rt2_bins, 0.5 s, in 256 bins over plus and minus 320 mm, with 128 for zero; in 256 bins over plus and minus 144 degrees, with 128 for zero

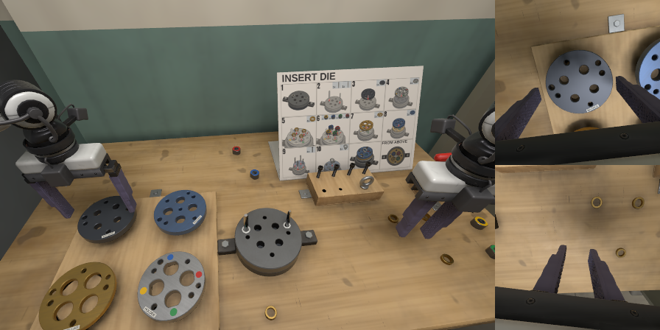R 416 -327 84, 0 0 -100, -4 -100 0, 38. L 458 349 68, 0 0 -100, 15 -99 0, 128. Base. Camera 153 3 500, 73 3 -68, 3 -100 0

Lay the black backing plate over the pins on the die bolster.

0 123 94 123 128 128 125 179 128 128 126 128 128 128 0 128 128 128
